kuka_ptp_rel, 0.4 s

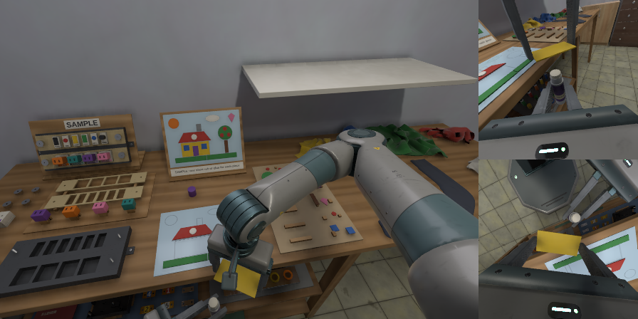R joints 79 24 -95 140 -106 91 -30, 355 -60 847, 3 3 -100, 55 83 4, 109. L joints 54 43 -126 141 -41 -51 -97, 321 2 775, 42 -80 -42, -88 -47 0, 27. Torso joints 669. Base. Head -12 39. Camera 138 -17 1405, 76 -16 -63, -21 -98 0

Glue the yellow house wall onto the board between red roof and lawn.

R: PTP_REL {A1 -3.18, A2 -8.09, A3 -1.23, A4 0.41, A5 -3.33, A6 2.95, A7 13.25}
R: GRIP(101.1)
L: PTP_REL {A1 0.02, A2 -0.08, A3 0.01, A4 -0.01, A5 0.10, A6 -0.07, A7 -0.04}
L: GRIP(0.3)
